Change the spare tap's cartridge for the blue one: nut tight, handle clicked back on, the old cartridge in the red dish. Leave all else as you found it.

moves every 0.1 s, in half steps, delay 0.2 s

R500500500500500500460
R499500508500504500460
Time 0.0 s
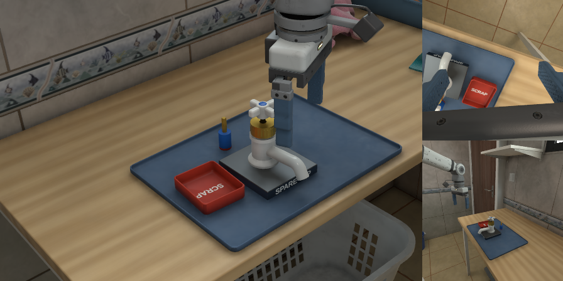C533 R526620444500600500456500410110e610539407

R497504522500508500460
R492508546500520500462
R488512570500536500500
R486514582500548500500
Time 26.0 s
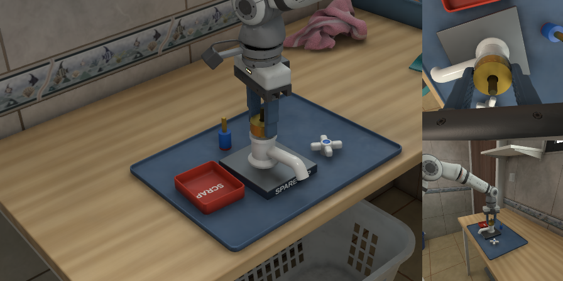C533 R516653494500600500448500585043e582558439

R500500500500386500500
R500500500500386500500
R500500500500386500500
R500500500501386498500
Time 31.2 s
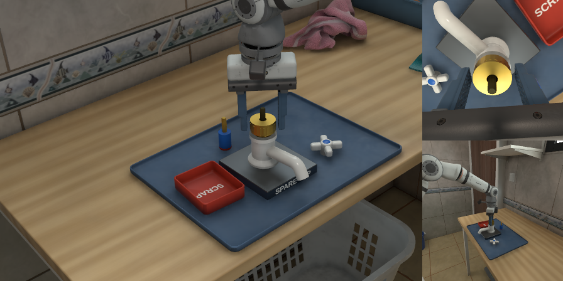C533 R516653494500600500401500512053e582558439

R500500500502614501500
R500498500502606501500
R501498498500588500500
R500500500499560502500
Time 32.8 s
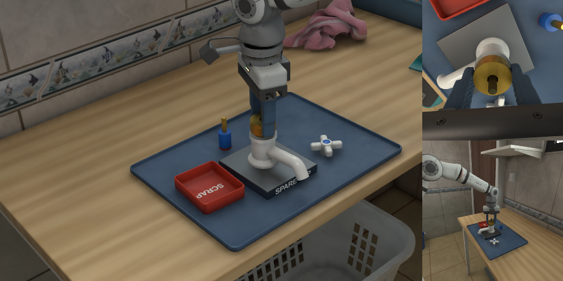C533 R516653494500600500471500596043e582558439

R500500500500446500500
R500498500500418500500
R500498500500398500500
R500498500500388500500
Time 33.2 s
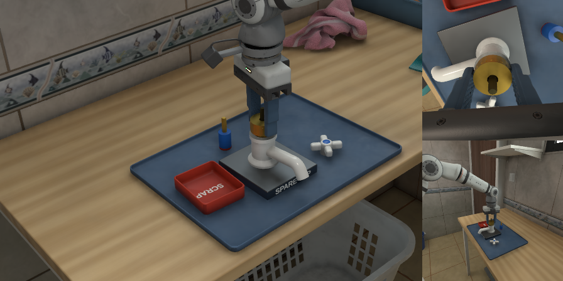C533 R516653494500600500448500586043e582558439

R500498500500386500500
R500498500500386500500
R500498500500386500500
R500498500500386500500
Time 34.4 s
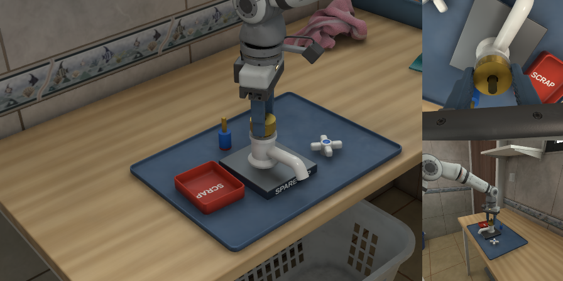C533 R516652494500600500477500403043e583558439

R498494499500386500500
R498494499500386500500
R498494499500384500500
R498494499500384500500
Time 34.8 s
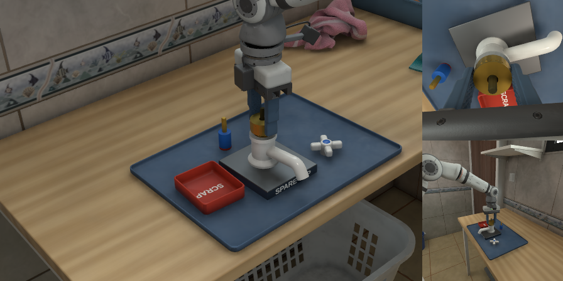C533 R516652494500600500545500411043e583558439

R498494499500386500500
R500494500500386500500
R500494500500388500500
R501494498500404500500
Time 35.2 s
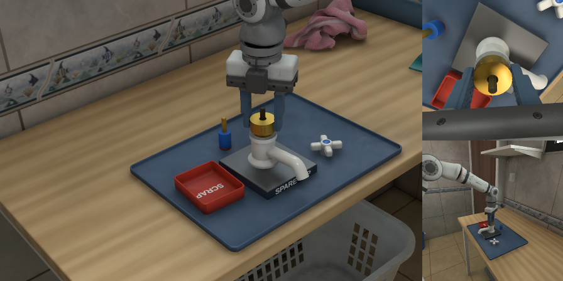C533 R516652494500600500595500470043e582558439

R501498498500424500500
R501500498500456500500
hold
R500500500500498500500
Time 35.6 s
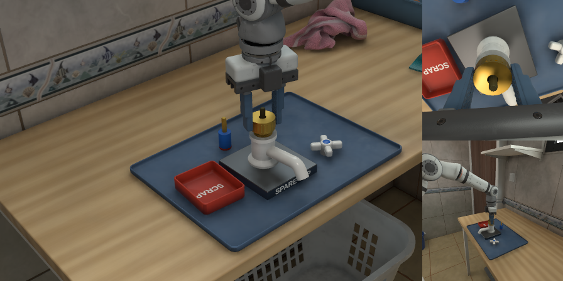C533 R516651494500600500593500536043e583558439

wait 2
R500484500
R502466501
R502448501
R502442501
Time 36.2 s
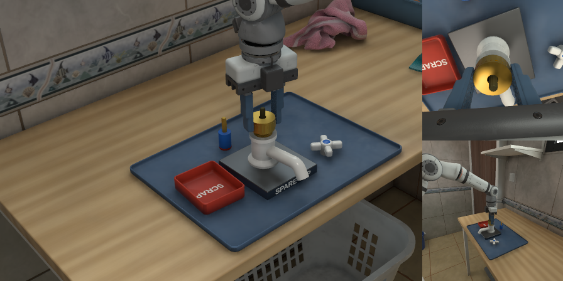C533 R516651494500600500590500543043e583557438

R505450510500504500500
R514468523500512500500
R525504548500524500500
R532538565500536500500
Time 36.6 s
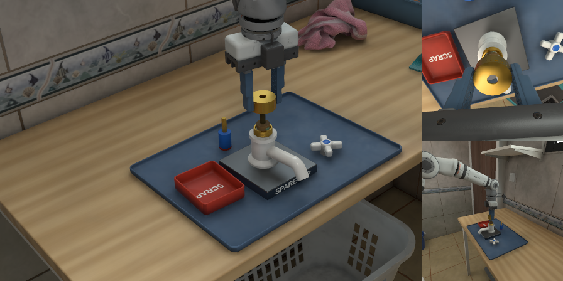C533 R516640495500600500591500542043e585555437

R535566574500546500500
R538580573501552498500
R535588568501554498500
R531590560500552500500
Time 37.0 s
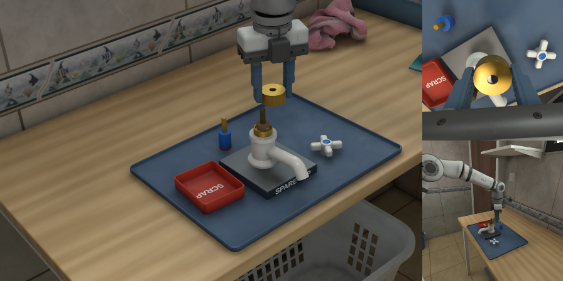C533 R522646506500600500598500520043e585559444

R523588547502544501500
R519580533502534501500
R509558518500520500500
R504536506500508500500
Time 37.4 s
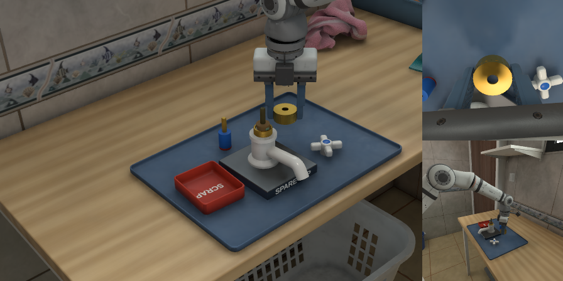C533 R528664519500600499599500485043e583567454

R500514500
hold
R500500500
hold
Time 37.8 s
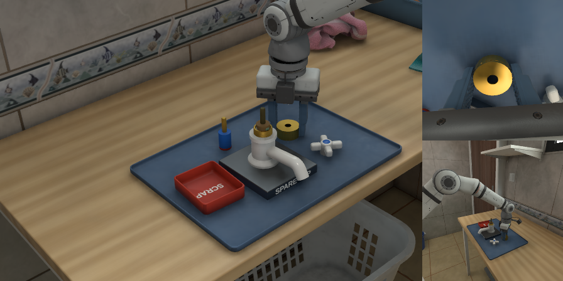C533 R529673521500600500597500476043e582571457

hold
R500500500500500500514
hold
hold
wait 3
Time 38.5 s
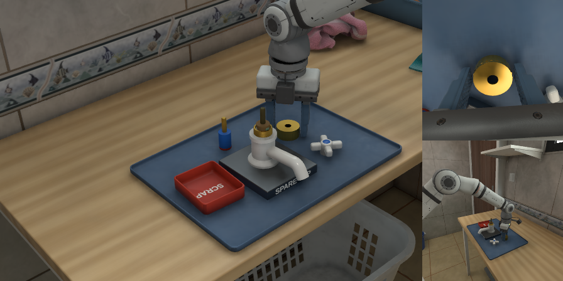C533 R529673521500600500597500476055e582571457

R500492500
R500478500
R497460495500498500500
R493446483500492500500
R484436465500482500500
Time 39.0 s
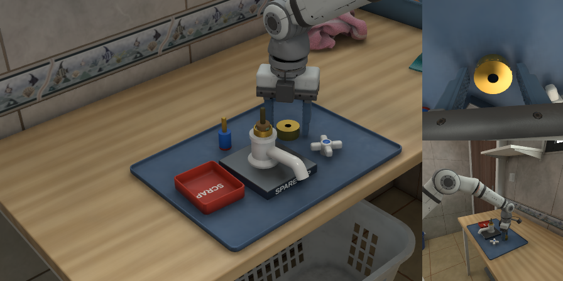C533 R529672521500600500597500476057e582570457

R475430446500472500500
R467426433500464500500
R464426428500460500500
R464430428500460500500
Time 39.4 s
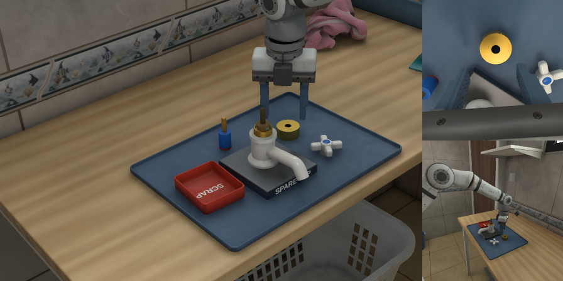C533 R526659515500600500599500487057e584564451

R466436430500464500500
R471446440498472499500
R478460457498484499500
R487478475500492500500
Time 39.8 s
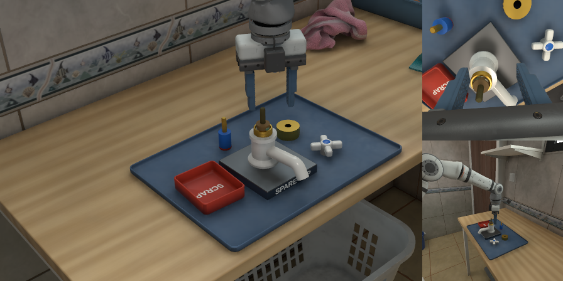C533 R519645500500600501599500514057e585557440

hold
hold
hold
R500500500
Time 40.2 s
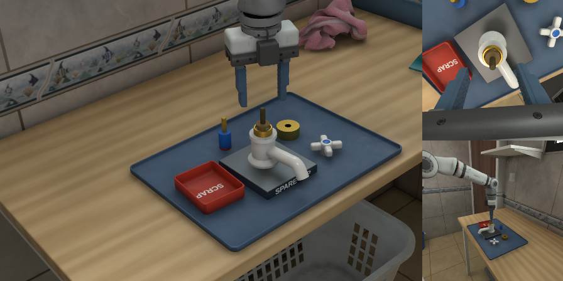C533 R516639494500600501597500522057e585555436

hold
R500504500500500500471
R500514500
R500526500498500499500
R500538500
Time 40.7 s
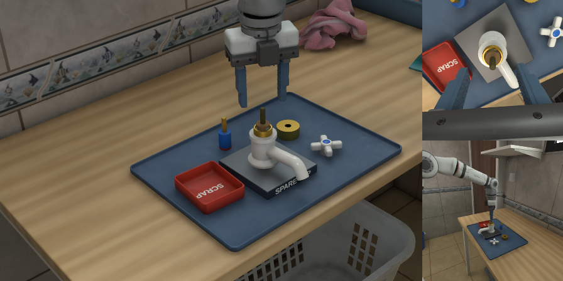C533 R516640494500600500598500522053e585555436

R499540502
R500534500
R500520500
R500510500
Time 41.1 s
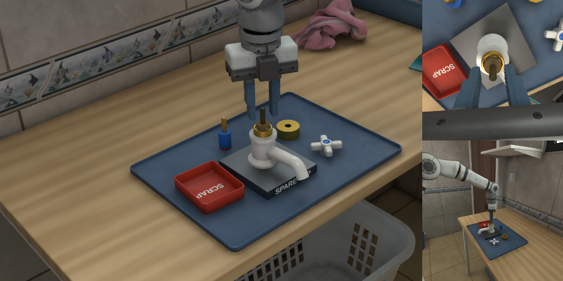C533 R516647494500600500598500522028e583557438

hold
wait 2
R500498500500500500472
hold
hold
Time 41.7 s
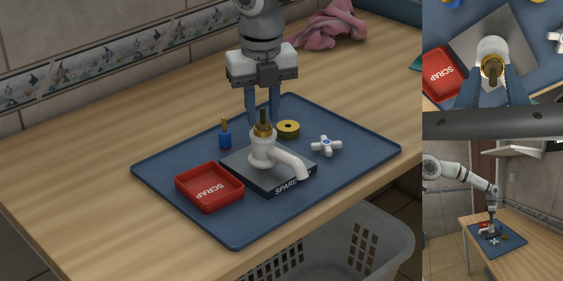C533 R516649494500600500598500522028e583557438

hold
hold
hold
R501492498
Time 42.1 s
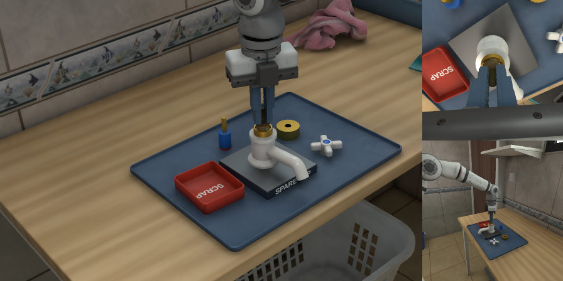C533 R516649494500600500598500522009e583557438

R501480498
R501466498
R501448498
R500442500
R501444498
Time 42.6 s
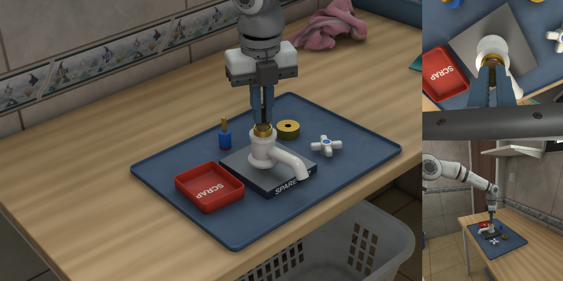C533 R516648494501600499598499522008e583557438

R488448490502498501500
R470478476500496500500
R443526463500490500500
R425552451498484499500
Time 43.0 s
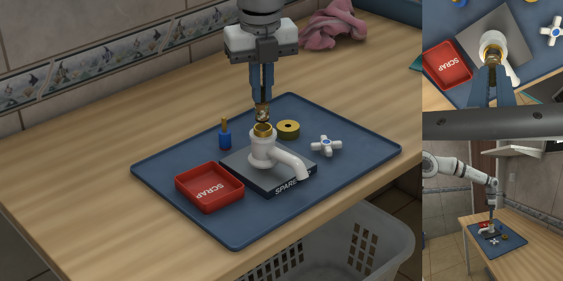C533 R515637493500600500597500523008e585555436

R419558445500482500500
R419556445500482500500
R434554456500484500500
R459546472499490502500
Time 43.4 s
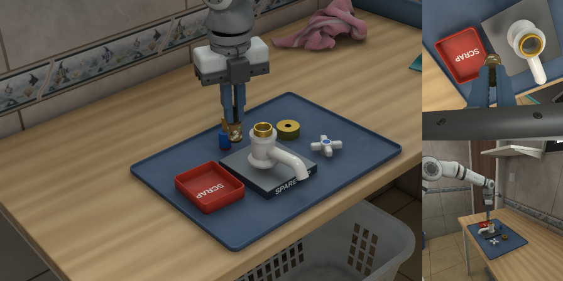C533 R502644484500600500595500532008e576560435

R481532486499496502500
hold
hold
hold
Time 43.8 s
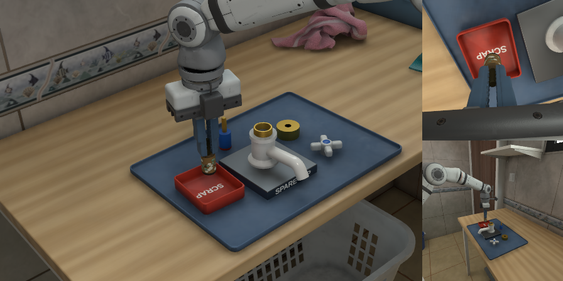C533 R492654478500600500592500539008e569565434

hold
R500500500
hold
R500508500
R500520500
R500534500
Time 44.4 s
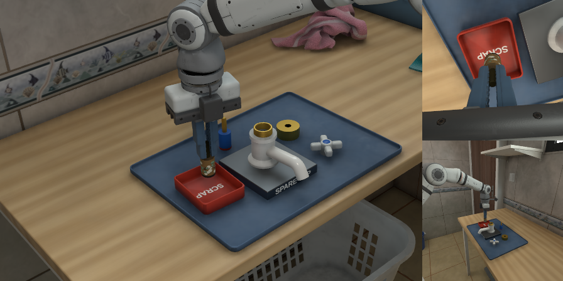C533 R492654478500600500592500539008e569565434

R500540500
R500532500
R500522500
hold
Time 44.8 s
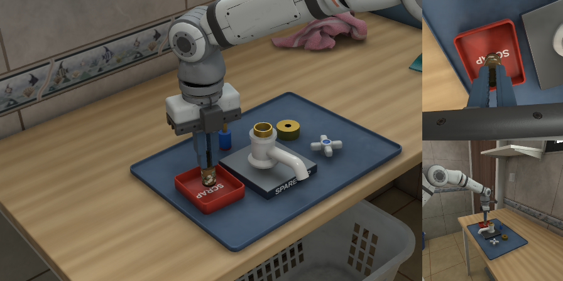C533 R492659477500600500592500539008e567567435

hold
hold
R500502500500500500520
hold
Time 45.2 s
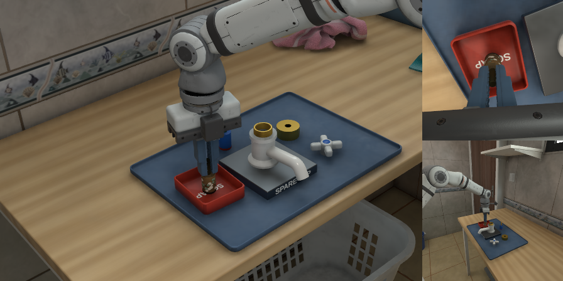C533 R492663478500600500592500539008e567568435

hold
hold
hold
hold
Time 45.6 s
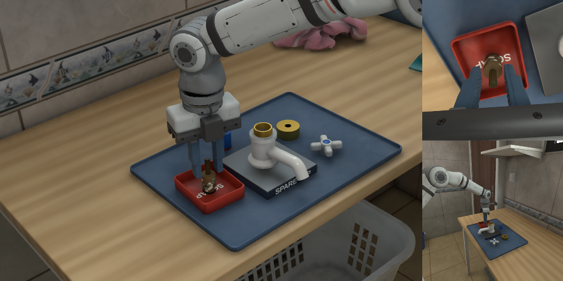C533 R492664478500600500592500539027e566568435

R500490500
R500476500
R501460503
R504446508
R507446530500504500500
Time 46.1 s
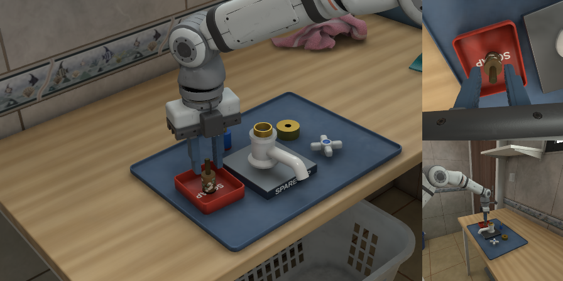C533 R492661478500600500592500539028e567567435

R513458559500510500500
R518480588500516500500
R520496601500518500500
R520506603500518500500
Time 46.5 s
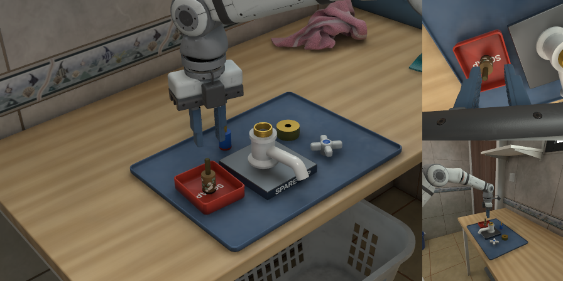C533 R493651486500600500594500535028e569566437

R519512598500516500500
R517514583502512501500
R514512561502508501500
R508506534
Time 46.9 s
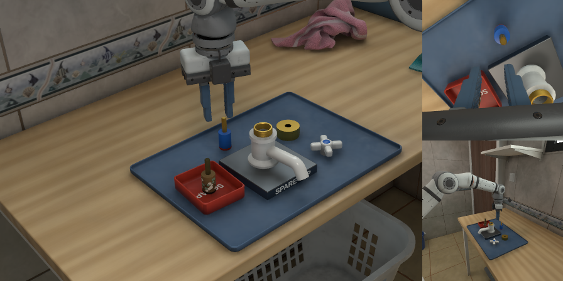C533 R497653506500600499597500523028e569574447

R502504513
hold
hold
R500498500
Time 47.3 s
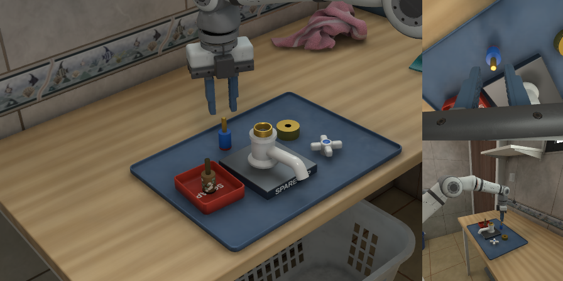C533 R498654512500600500598500521028e568578452

R500500500
R501508498
R503520499
R503532499
R500542500
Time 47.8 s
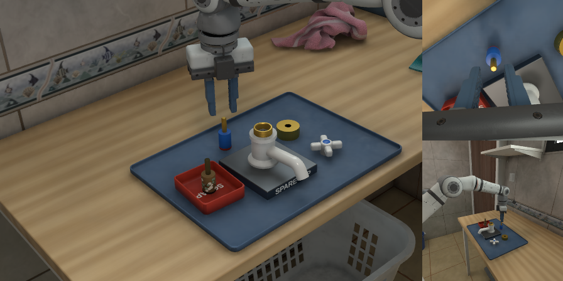C533 R498655512500600500598500521028e568578452

R500538500
R500530500
R500514500
hold
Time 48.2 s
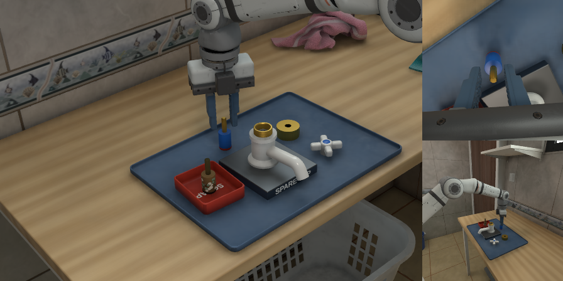C533 R499663512500600500598500521028e567580453

hold
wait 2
R502500501500500500472
hold
hold
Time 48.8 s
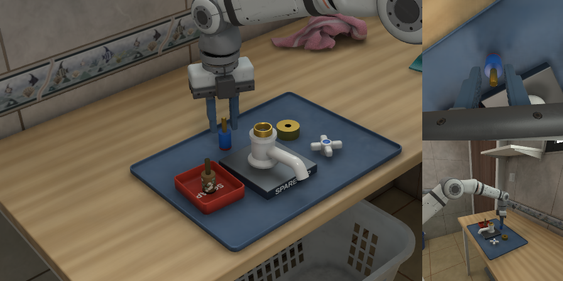C533 R499664512500600500598500521028e567580453

hold
hold
hold
R500496500
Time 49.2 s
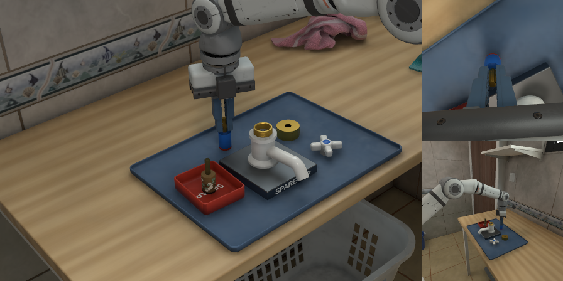C533 R499664512500600500598500521008e567580453

R501482498
R501464498
R507434492
R516412482
R532404464
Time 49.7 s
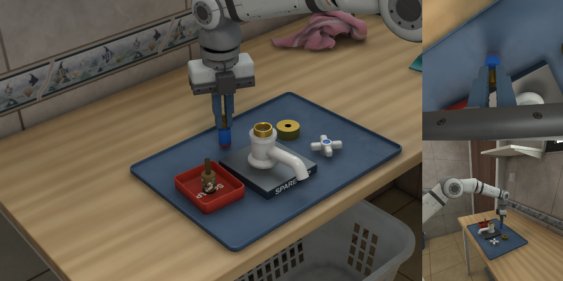C533 R499661512500600500598500521008e568579453

R548416448500498500500
R561440435
R566462431499498497500
R554486444
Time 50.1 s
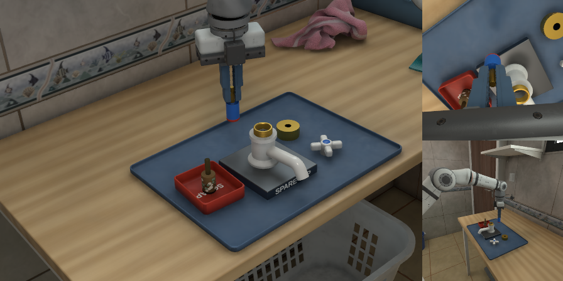C533 R504644506499600500598501521008e575567446

R535502463
R516508484
hold
hold
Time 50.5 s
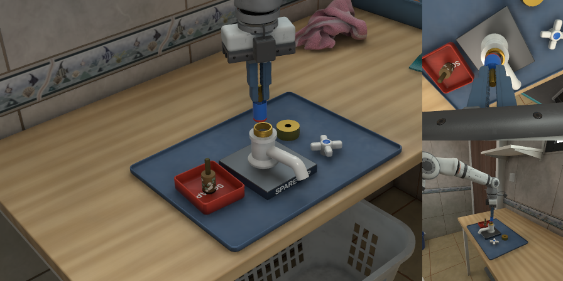C533 R515639495500600500597500522008e584556437

R500500500
hold
R500504500
R499512502
R499522502
R500526500
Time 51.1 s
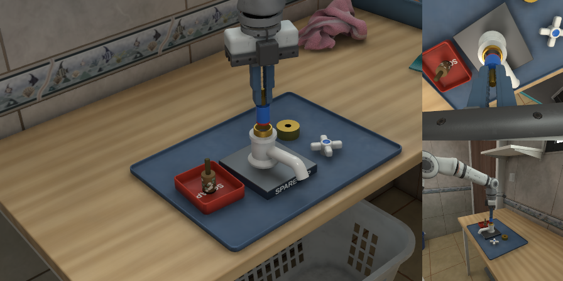C533 R516640494500600500597500522008e585555436

R500528500
R500530500
R500538500500500500500
R500540500
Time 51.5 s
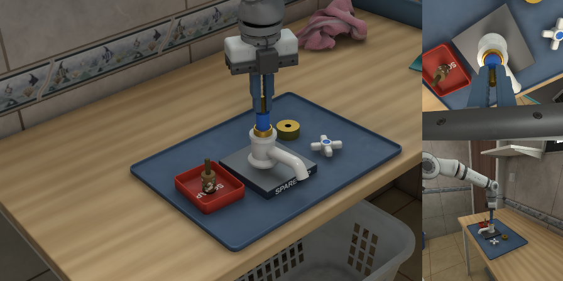C533 R516644494500600500597500522008e584556437

R500540500
R500538500
R500532500
hold
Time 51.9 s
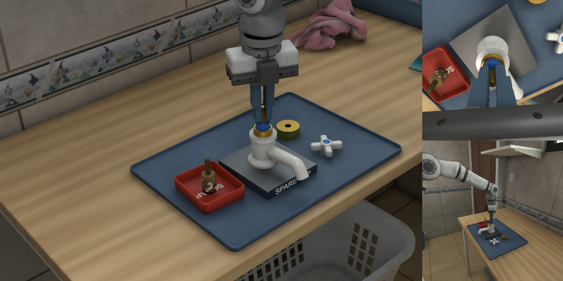C533 R516649494500600501597500522008e583557438

hold
R500524500
R500516500
R500508500
R500500500
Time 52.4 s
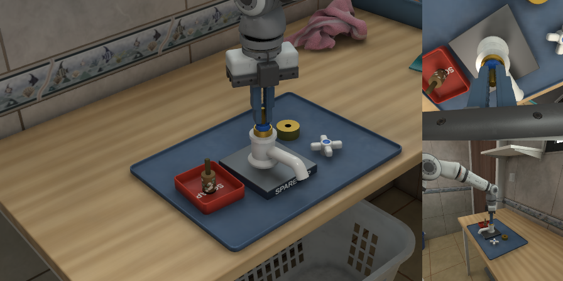C533 R516649494499600501597500522008e583557438

hold
hold
R501500498500500500540
R501500498500500500540
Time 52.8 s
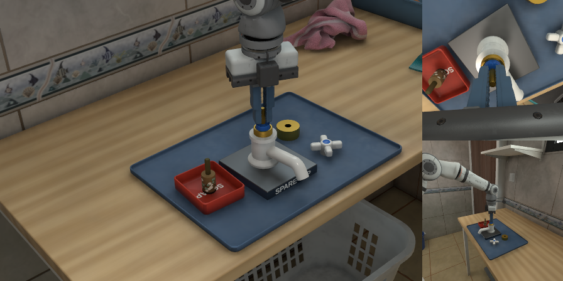C533 R516649494500600500597500522008e583557438

R501500498500500500540
R500498500500500500540
R500500500500500500533
R500500500
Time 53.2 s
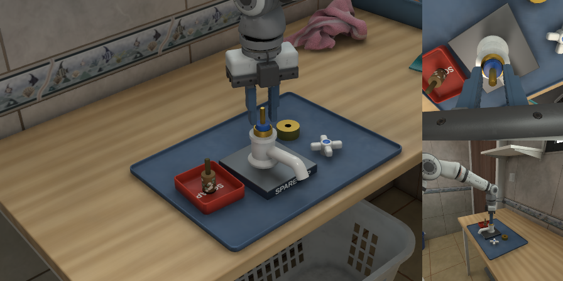C533 R516649494500600500597500522025e583557438

hold
hold
R500496500
R500482500
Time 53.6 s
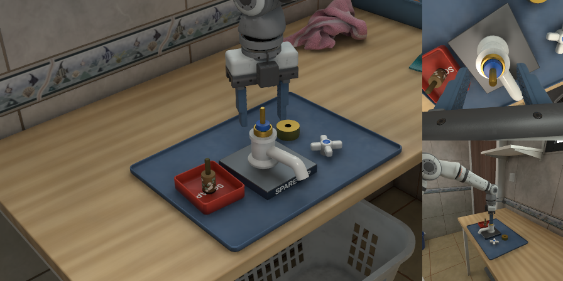C533 R516649494500600500597500522058e583557438

R500468500
R503464503
R507474511500504500500
R515504532500512500500
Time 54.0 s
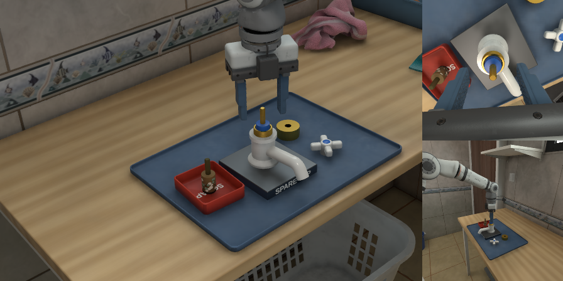C533 R516645494500600500597500522058e584556437

R525534552500522500500
R536558570498536499500
R540570578500544500500
R541574580500546500500
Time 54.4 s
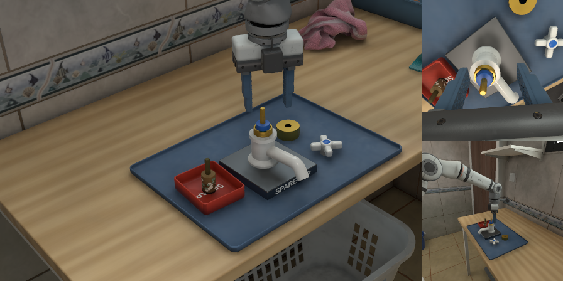C533 R519647502500600500599500512058e584557440

R539572575500542500500
R531554560500530500500
R521536540502518501500
R509516518
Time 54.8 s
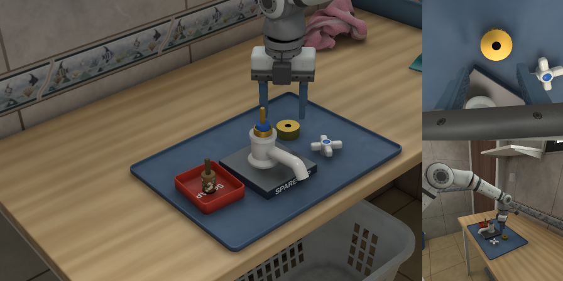C533 R527662517500600499598500481058e584565451

hold
R500500500
hold
R500500500
R500508500
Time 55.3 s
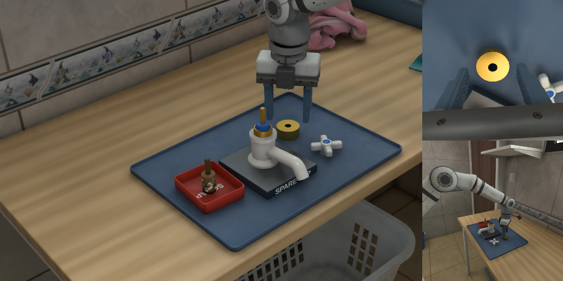C533 R529665521500600500597500476058e584568455

R500520500
R500532500
R500536500
R500530500
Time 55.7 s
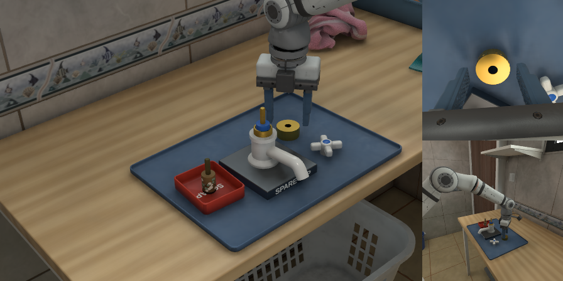C533 R529668521500600500597500476058e583568456

R500516500
hold
hold
hold
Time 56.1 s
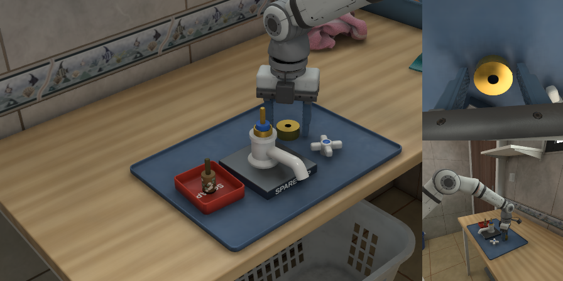C533 R529673521500600500597500476058e582570457

hold
R500500500500500500460
R500500500500500500460
R500500500500500500460
R500498500500500500460
R500500500500500500460
